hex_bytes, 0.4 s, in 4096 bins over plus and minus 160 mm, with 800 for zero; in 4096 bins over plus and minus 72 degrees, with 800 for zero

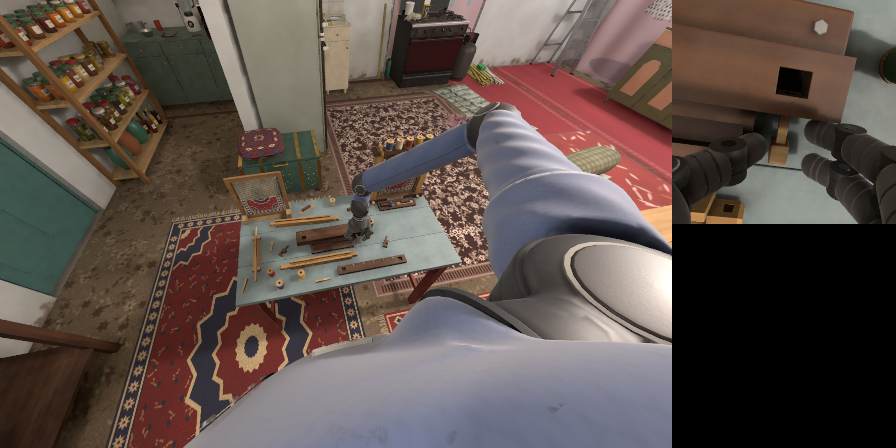R 111 962 620, 5 100 3, 95 -6 30, 28, tips 0 -25 175, 15 25 178, -15 26 178. Base. Head -23 53. Camera 998, 0 81 59, 100 0 0

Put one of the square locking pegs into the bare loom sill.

81B80A73E800800800B0C8007CE7F780089480B80089A80C800800800800800
